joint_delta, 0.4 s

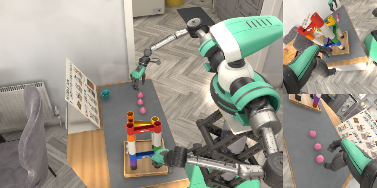R joints 76 94 -89 101 117 -40 -51, 438 -425 824, 0 0 -100, 77 64 0, 46, tips 15 16 124, 24 77 125, 6 77 126, -10 40 66, -22 39 59. L joints 77 81 -69 108 114 -65 -49, 454 284 935, 1 0 -100, -34 94 0, 46, tips 15 -16 124, 24 -77 125, 7 -77 125, -10 -40 66, -22 -39 60. Torso joints 224. Base. Camera 647 967 1942, -12 -76 -64, -98 19 -4

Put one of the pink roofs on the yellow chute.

R468470474473524548463499i500500500m500500500r500500500l500500500 L500500500500500500500501t500500500i500501500m500500500r500500500l500500500 B500500500
